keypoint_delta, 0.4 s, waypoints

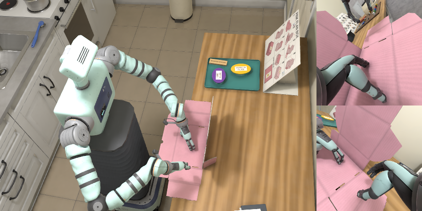R -94 1488 681, 1 96 29, 100 -2 3, 49, tips 13 8 104, 18 70 105, 3 70 105. L -55 1580 869, 0 100 0, -47 0 88, 81, tips 13 10 103, 18 -89 104, 3 -92 104. Base. Camera 2454, -11 81 58, 99 13 0

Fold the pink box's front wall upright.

R416507625554516440539493442t500503500i500497500m500498500 L503507500496496505496502505t500500500i500500500m501501502 B500500500
